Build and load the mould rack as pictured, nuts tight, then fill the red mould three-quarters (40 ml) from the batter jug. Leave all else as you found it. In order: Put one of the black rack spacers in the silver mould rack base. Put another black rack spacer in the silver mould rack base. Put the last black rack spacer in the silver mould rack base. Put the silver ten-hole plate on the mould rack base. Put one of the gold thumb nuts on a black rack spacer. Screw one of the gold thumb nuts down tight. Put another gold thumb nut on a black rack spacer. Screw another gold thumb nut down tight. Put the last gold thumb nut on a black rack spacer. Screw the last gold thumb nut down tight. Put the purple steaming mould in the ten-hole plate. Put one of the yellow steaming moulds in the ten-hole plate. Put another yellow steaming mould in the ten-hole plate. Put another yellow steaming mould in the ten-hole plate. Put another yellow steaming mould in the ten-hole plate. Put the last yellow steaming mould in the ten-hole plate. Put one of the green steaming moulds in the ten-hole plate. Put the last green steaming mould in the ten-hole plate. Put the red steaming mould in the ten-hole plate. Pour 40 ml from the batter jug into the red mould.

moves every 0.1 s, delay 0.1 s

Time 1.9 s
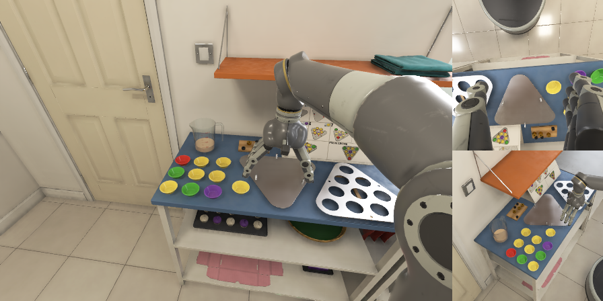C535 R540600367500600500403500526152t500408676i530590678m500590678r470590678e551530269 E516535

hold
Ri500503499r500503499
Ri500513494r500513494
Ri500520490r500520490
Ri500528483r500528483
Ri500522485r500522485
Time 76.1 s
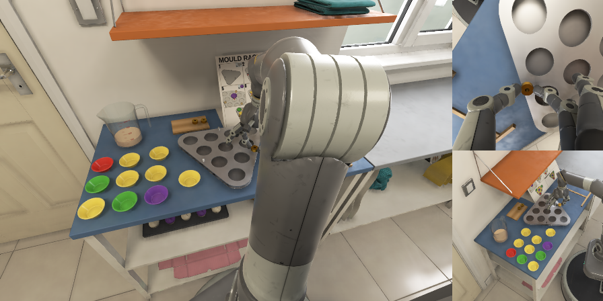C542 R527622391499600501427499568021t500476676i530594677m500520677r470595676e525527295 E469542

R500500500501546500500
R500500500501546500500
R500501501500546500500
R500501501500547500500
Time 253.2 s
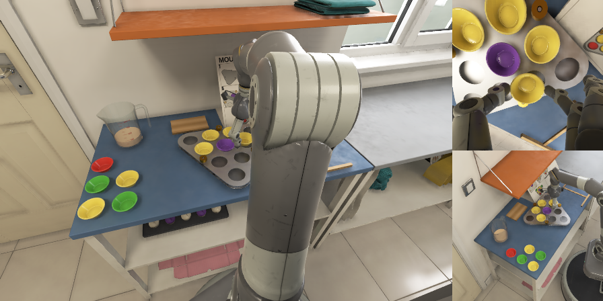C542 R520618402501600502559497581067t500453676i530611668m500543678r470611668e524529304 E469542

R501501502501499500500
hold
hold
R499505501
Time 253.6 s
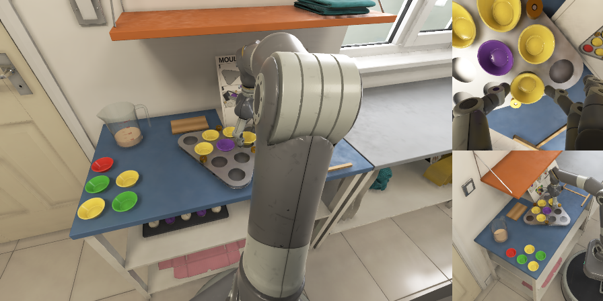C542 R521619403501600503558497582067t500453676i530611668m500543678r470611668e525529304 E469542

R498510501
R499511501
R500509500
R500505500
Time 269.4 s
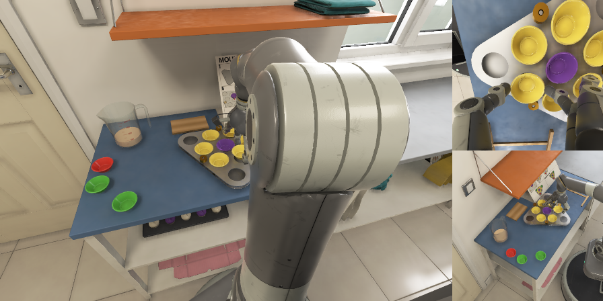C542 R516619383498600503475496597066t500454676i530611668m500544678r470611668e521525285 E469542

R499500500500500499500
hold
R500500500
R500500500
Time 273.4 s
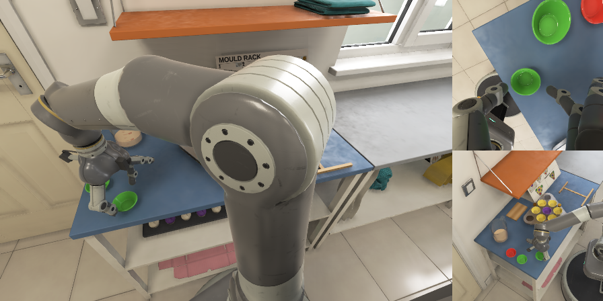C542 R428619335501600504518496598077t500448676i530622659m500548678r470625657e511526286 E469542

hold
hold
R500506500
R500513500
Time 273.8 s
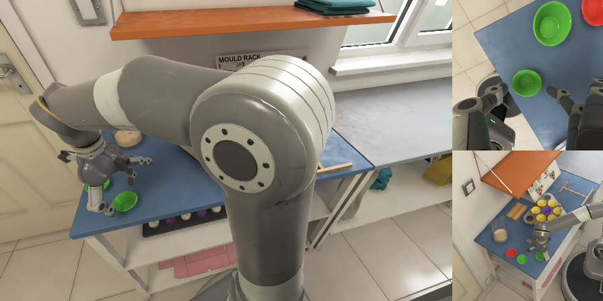C542 R427620335500600504518496598077t500448676i530622659m500548678r470625657e511526286 E469542

R500515501
R501513500
R501507500
R500502500
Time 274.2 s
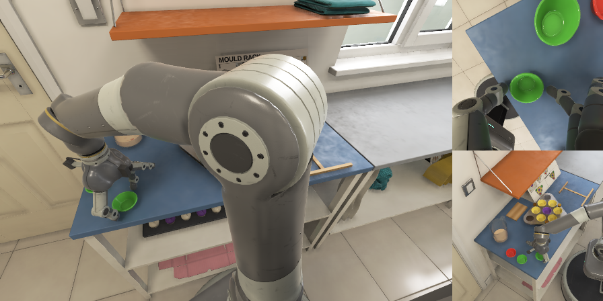C542 R428626335500600504518496598077t500448676i530622659m500548678r470625657e510526288 E469542

hold
Rt500504500i500502498m500496500
Rt500510500m500495500
Rt500505500m500495500
Rt500505500m500495500
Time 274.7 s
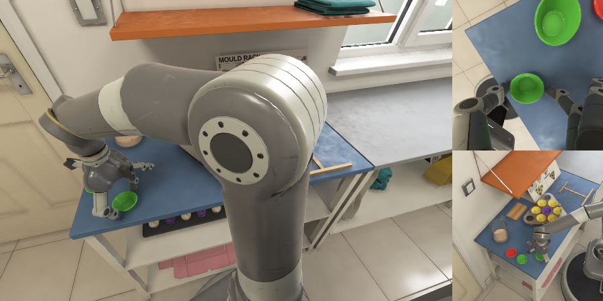C542 R428626335500600504518496598067t500454676i530622660m500545678r470625657e510526288 E469542

Rt500501500m500498500
Rt500504499i500501499m500495499r500497503
R500498500i500499501r500494505
R500490501i500497502r500494505
R502481504i500498502r500495504
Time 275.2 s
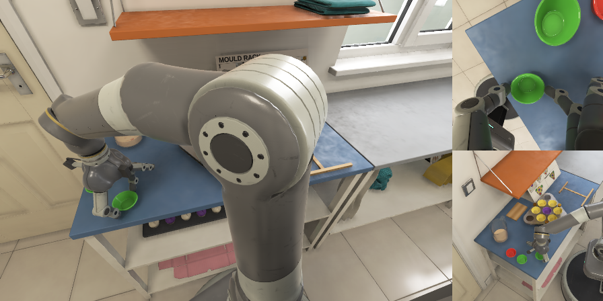C542 R428624335500600504518496598066t500455676i530619662m500544678r470619661e510526287 E469542

R509483516i500498502r500495504
R517489531i500496503r500494504
R522494541i500498501
R524496543
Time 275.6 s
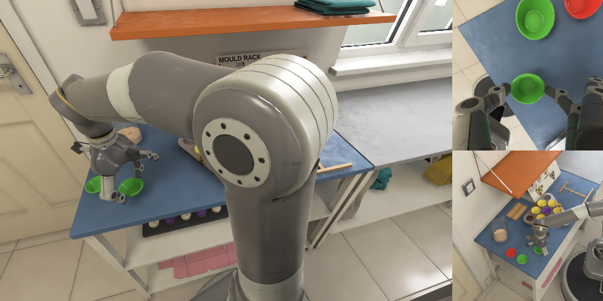C542 R434618347500600504518496598066t500455676i530613667m500544678r470613666e512526288 E469542

R524497544m500495500r500497502
R525496545e505503521
R525497545
R525499545
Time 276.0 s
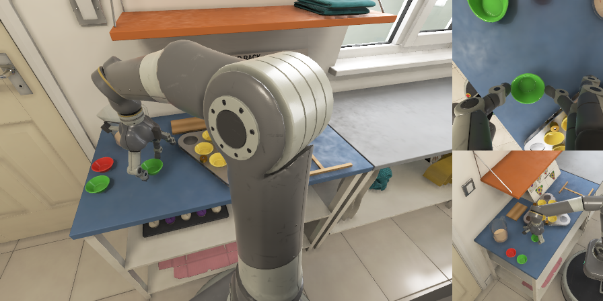C542 R443617364500600503518497598066t500455676i530611668m500544678r470611668e513527294 E469542

R523500544
R524501545
R525502545
R524503544
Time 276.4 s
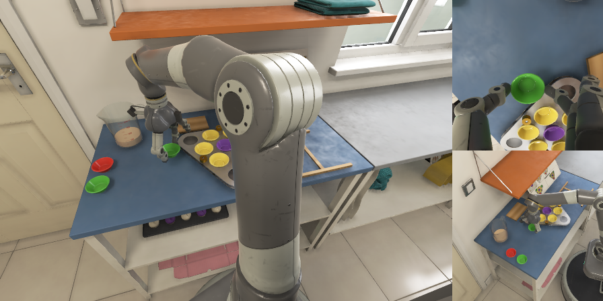C542 R455617387500600503518497598066t500455676i530611668m500544678r470610668e515531308 E469542

R523503542
R522503539501501500500
R517502531
R511501521
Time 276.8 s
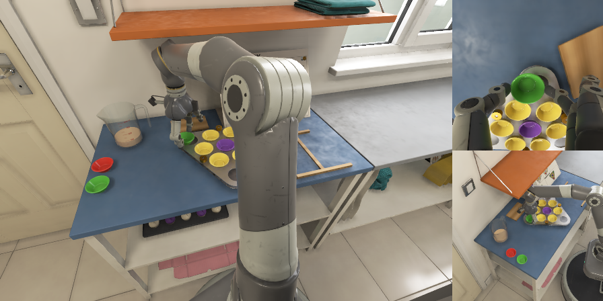C542 R463618402500600503519497598066t500455676i530611668m500544678r470610668e516534317 E469542

R505500510
hold
hold
R500500500
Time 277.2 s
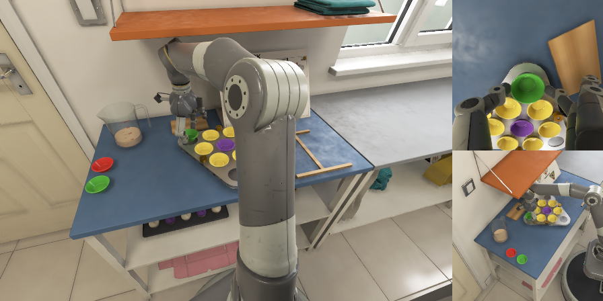C542 R465618406500600504519496598066t500455676i530611668m500544678r470610668e516536320 E469542

R500501500
R499505499
R499509499
R499511499e503502504
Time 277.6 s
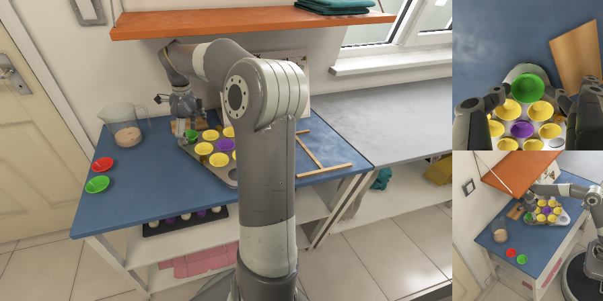C542 R465620406500600504519496598066t500455676i530611668m500544678r470610668e516536320 E469542

R500510499
R501506500
Rt500502500i500505497m500496499
Rt500501500i500502499m500499500
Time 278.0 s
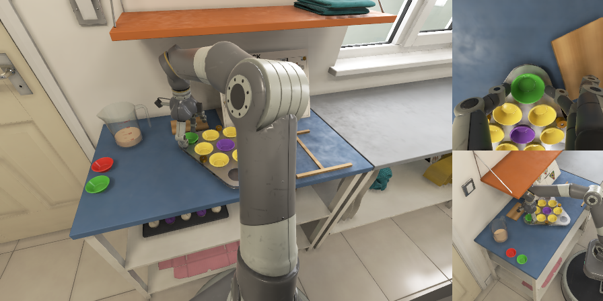C542 R465623406500600504519497598065t500455676i530612668m500544678r470610668e517537322 E469542

R500503500500500500500t500499500i500499500m500501500
Rt500497500i500498502m500502500
Rt500495500i500497502m500503500
R500502500i500501500
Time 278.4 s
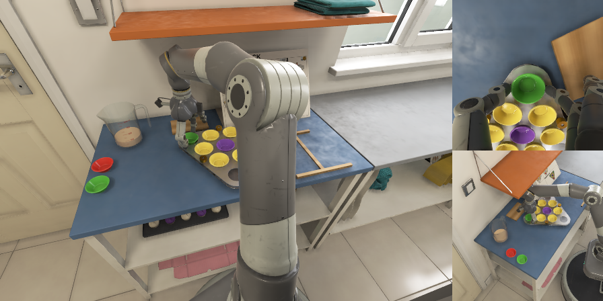C542 R465623406500600503519497598068t500455675i530611668m500546678r470610668e517537322 E469542

hold
R500502500t500495501i500501500
R500500500t500494501i500499501m500502500
R499493499t500493501i500499501
R496485496501503500500m500501500
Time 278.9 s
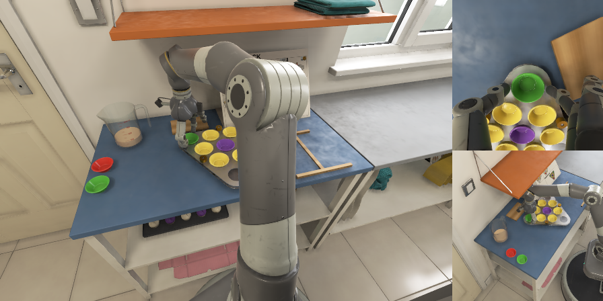C542 R465623406500600503519497598075t500450676i530611668m500549678r470610668e517537321 E469542

R486486488501511501500t500498500i500506495r500506496
R476493479501519502500t500501500i500507494r500510493
R468497473501524503500i500506496r500511492
R464497470501527503500i500513490r500508493
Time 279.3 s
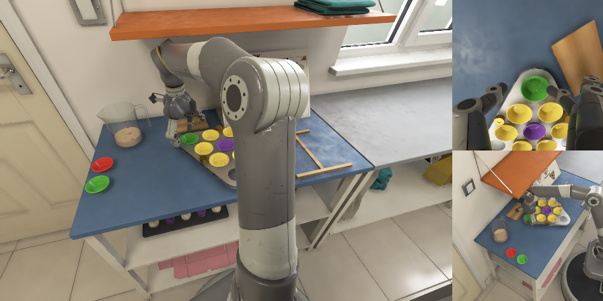C542 R457618399499600505539496592078t500448676i530612667m500549678r470617663e514534315 E469542

R462498468501529503500i500511491r500505495
R462498468502529503500
R462498468503529503500i500504497r500503498
R462499468502529502500
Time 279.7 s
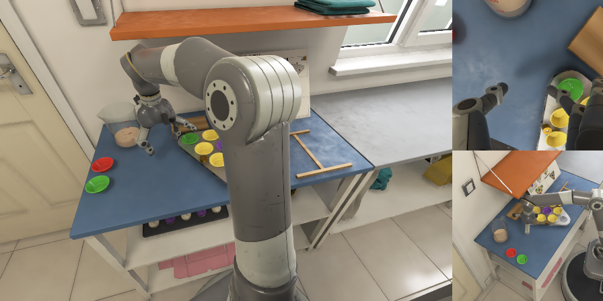C542 R443617387497600508571497570077t500448676i530623658m500549678r470623658e510532309 E469542

R462500468502529502500
R462501468503529502500e488500495
R462502468503528502500i500502498
R461504468503528501500
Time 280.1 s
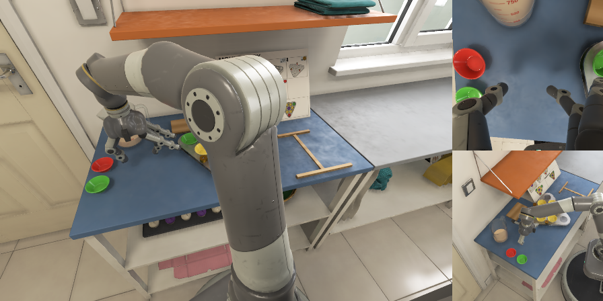C542 R424617371499599513596497527077t500448676i530623659m500549678r470625657e503531305 E469542

R461504468503529501500
R462504469504529501500
R466503472503525500500
R471503476502521500500
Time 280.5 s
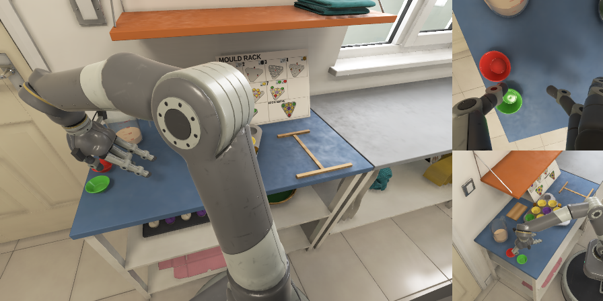C542 R408619357505598517599497484077t500448676i530623659m500549678r470625657e491534305 E469542

R479502483502516500500
R486501489501511500500i500503497
R493501494
R498500498500501500500
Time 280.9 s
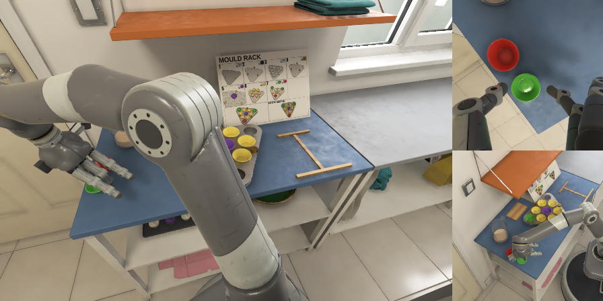C542 R400620350510598518593498462077t500448676i530623659m500549678r470625657e485537306 E469542

hold
hold
R501507500
R501513500
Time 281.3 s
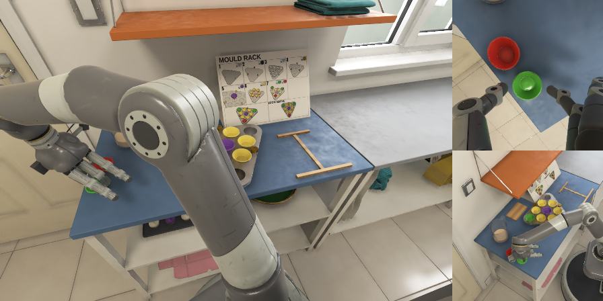C542 R399620350510598518593498462077t500448676i530622659m500549678r470625657e485537306 E469542

R501515501
R500512500
R500507500
hold
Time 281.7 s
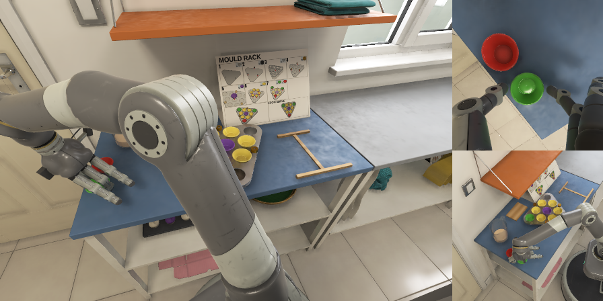C542 R400626350510598518593497463077t500448676i530622659m500549678r470625657e484538306 E469542

hold
Rt500504500i500502498m500496500
R500500500t500510500m500495500
Rt500505500
Rt500505500i500503497m500495500
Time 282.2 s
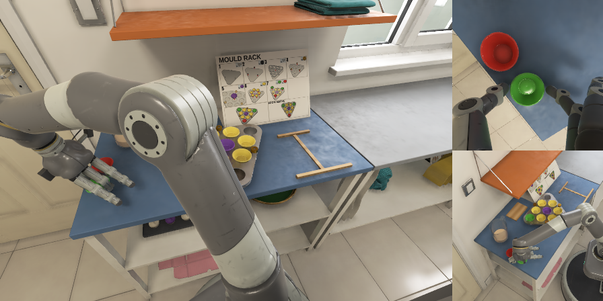C542 R400626350510598518593497462072t500451676i530622660m500547678r470625657e484538306 E469542

Rt500501499m500498499
Rt500503499i500501499m500495499r500497502
R501498500i500499501r500495504
R501489500t500504500i500498502r500494505
R504481501i500498502r500492506e507497499
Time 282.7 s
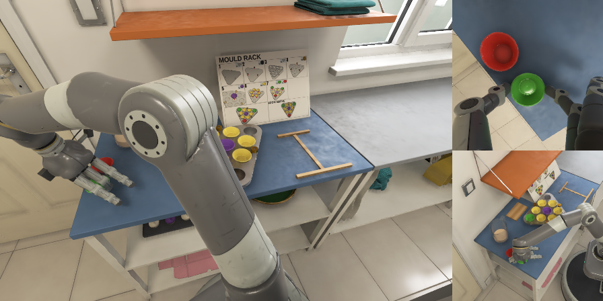C542 R400625350510598518593497462066t500455676i530619662m500544678r470621660e485537306 E469542

R519482504500501500500r500492506
R535488508i500498501r500493505
R544491510500502500500
R548493511
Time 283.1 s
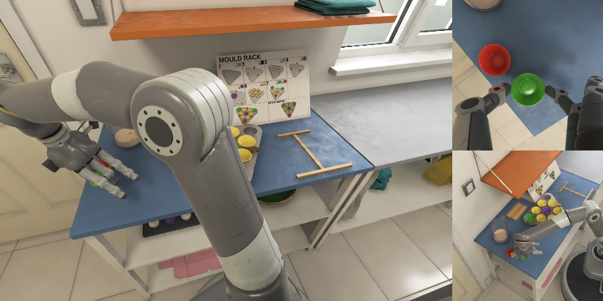C542 R410618352510598518592498461066t500455676i530615665m500544678r470613666e495532301 E469542

R551494511500502499500
R550493511500503499500
R549493511499503500500
R550494511499503500500
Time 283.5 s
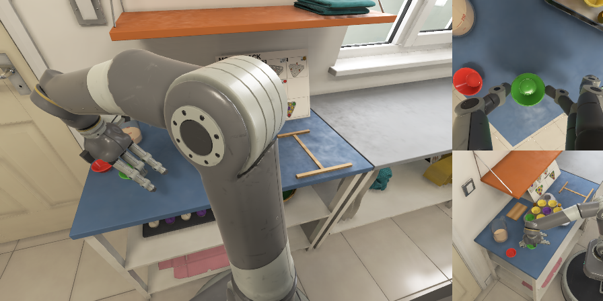C542 R432616358510598518591498458066t500455676i530611668m500544678r470612667e507527291 E469542

R551494511500502499500
R550494511500502499500
R550493512500503499500
R550493512500503499500
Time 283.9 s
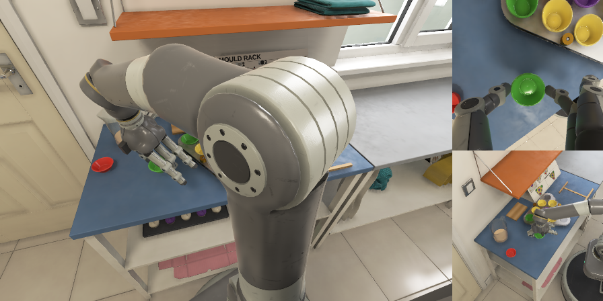C542 R451613362510598517590498456066t500455676i530611668m500544678r470612667e514525283 E469542

R550494511500503499500
R549494511
R549494511500502499500
R550494511500503499500
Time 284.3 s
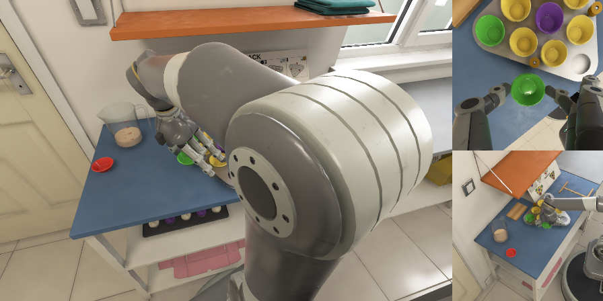C542 R476610368511598517588498452066t500455676i530611668m500544678r470612667e519524273 E469542

R550494511500503499500
R549494511500502499500
R549494511500502500500
R550494512500503500500
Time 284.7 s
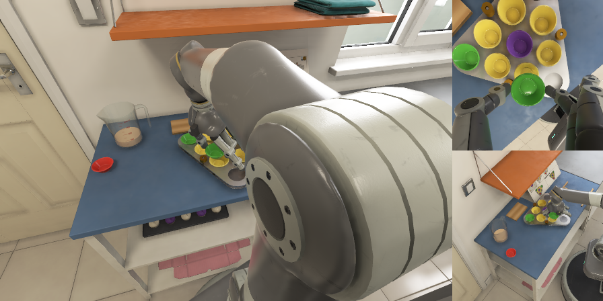C542 R495608373512598517586498449066t500455676i530611668m500544678r470612667e521525270 E469542

R550494512500503499500
R548495514500503499500
R540500524
R530506535500502499500
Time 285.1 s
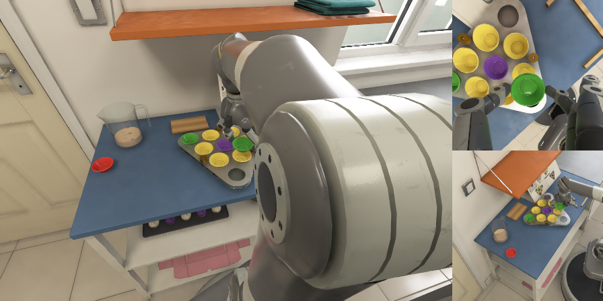C542 R517605379512598516584498446066t500455676i530611668m500544678r470612667e522525271 E469542

R517512543500502499500
R506515547
R501517550501501500500
R499517549501502500500
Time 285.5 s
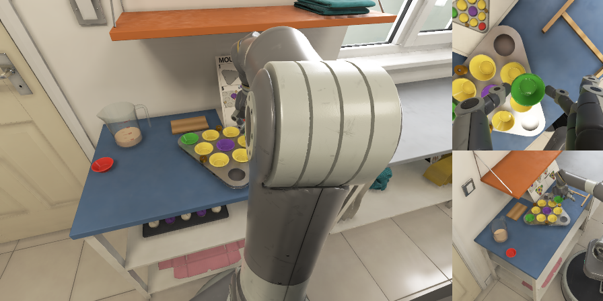C542 R526611399513598515583497444066t500455676i530611668m500544678r470612667e520527295 E469542

R499516547
R499515544
R499511535501501500500
R499507524e502509521
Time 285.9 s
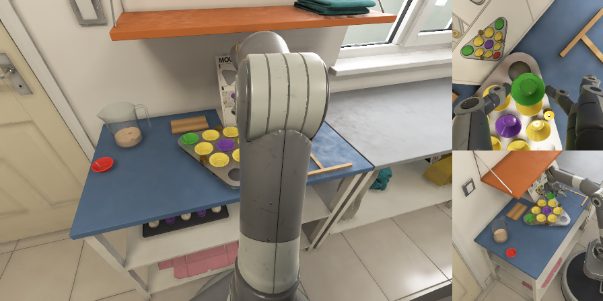C542 R526618419513598514582497442066t500455676i530611668m500544678r470612667e518533313 E469542

R498503511
R499501503
R498500500
hold
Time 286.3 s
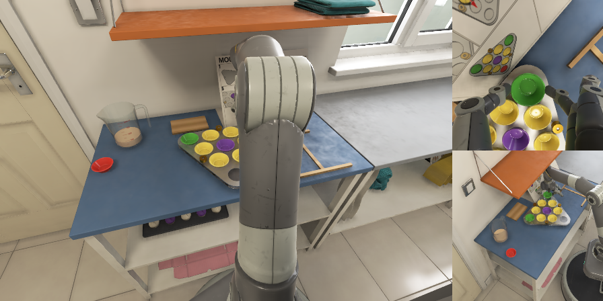C542 R526619423513598514581497442066t500455676i530611668m500544678r470612667e519534316 E469542

hold
R499504501
R499509503
R499511502
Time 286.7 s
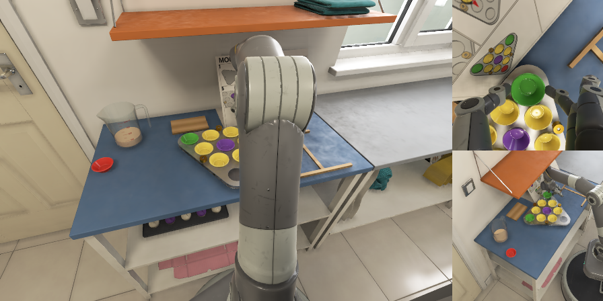C542 R525620424513598515581498442066t500455676i530611668m500544678r470612667e518534316 E469542

R499510500
hold
Rt500502500i500504497m500496500r500499501
R500503500t500501500i500502499m500499500r500499500
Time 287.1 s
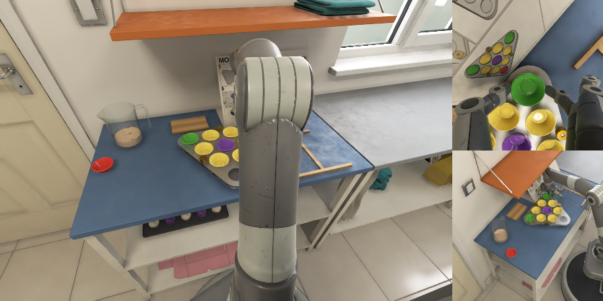C542 R525623424513598515581498442066t500455676i530611668m500545678r470612667e518534317 E469542

Rt500499500i500501500m500501500r500500499
Rt500497500m500502500r500501499
Rt500496500m500503500
Rm500502500r500501500
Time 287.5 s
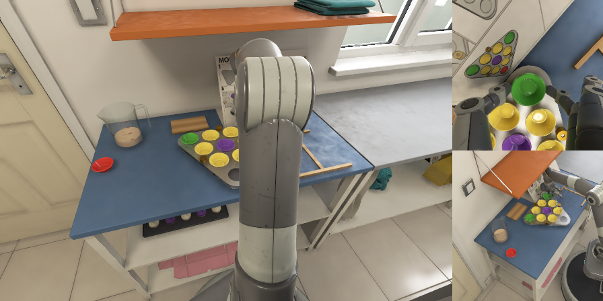C542 R525623424513598516581499442068t500455676i530611668m500547678r470612667e518534317 E469542

Rt500496501
Rt500495501m500499500
R499501500t500493501m500501500
R498493498t500493501
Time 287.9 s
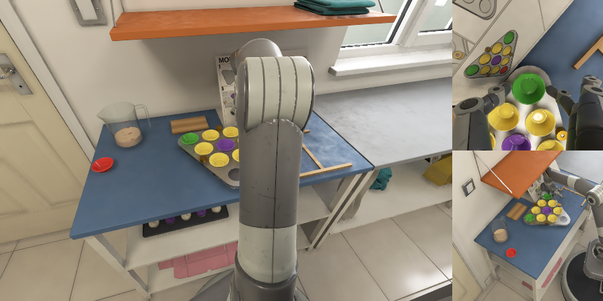C542 R525623424513598515581499442072t500453676i530611668m500548678r470612667e518534317 E469542

R495485493t500493500
R486485480t500497500i500506496r500504497
R476491467499500500500t500500499i500508494r500508494
R470495460498500501500r500510492
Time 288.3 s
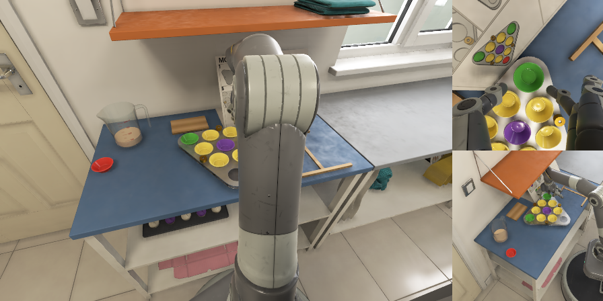C542 R519618416513598515581498442078t500447676i530615665m500549678r470615664e517531309 E469542

R467496460498500501500i500508493r500508493
R461498467497500501500t500501500i500506494r500505496
R454499475497501501500r500503497
R450501482497501501500i500505496
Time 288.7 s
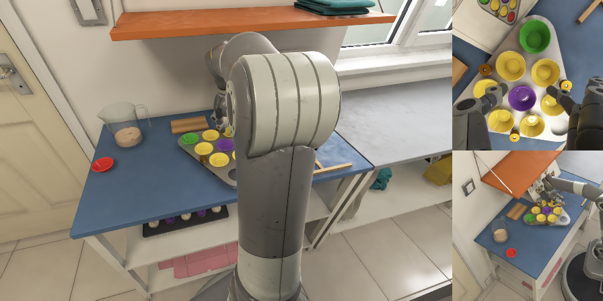C542 R502617401512599512581498442077t500449676i530619662m500549678r470624658e516527298 E469542

R448501485497500502500i500508493r500501499
R448501488i500505496
R448501488498500502500i500504496
R448501488498500502500i500501499
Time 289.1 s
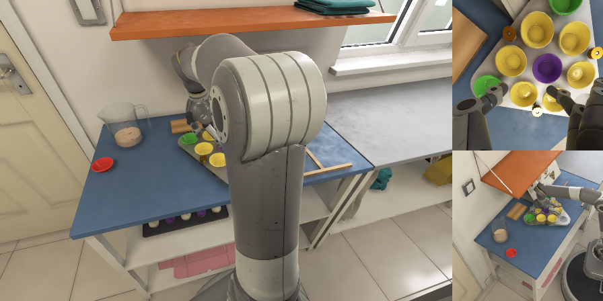C542 R482617395510599510581498441077t500449676i530624658m500549678r470625657e513528298 E469542

R448502488498500502500
R448502488498500502500
R448502488498500502500
R449502488498500502500e487507514
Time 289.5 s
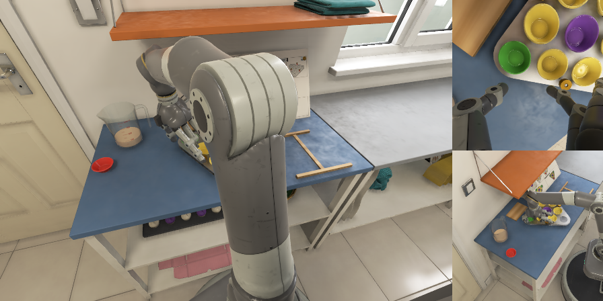C542 R456618388508600506581497441077t500449676i530625657m500549678r470625657e505530303 E469542

R448501487
R449501488498500502500
R448502488498500502500
R449502488498500502500
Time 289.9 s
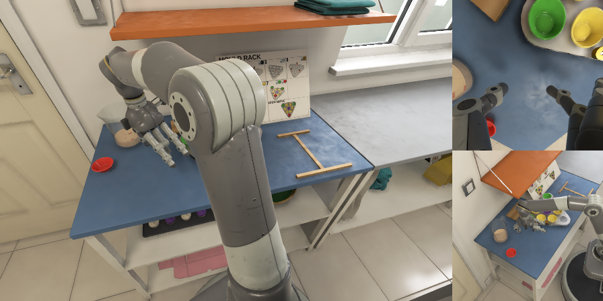C542 R436618383506600503581497441077t500449676i530625657m500549678r470625657e499533308 E469542

R448501488
R448501488499500502500
R449502488499500502500
R451502488498500502500
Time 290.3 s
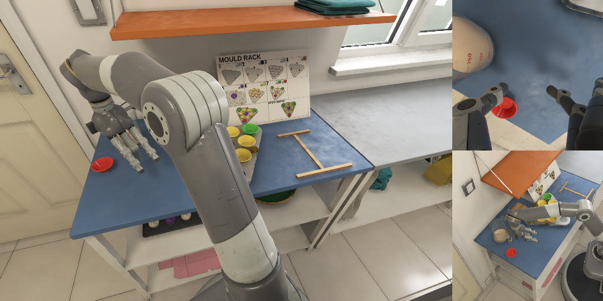C542 R411619377504600501581497441077t500449676i530625657m500549678r470625657e485541315 E469542

R453501489498500502500
R464501491499500502500
R476501494
R488500498
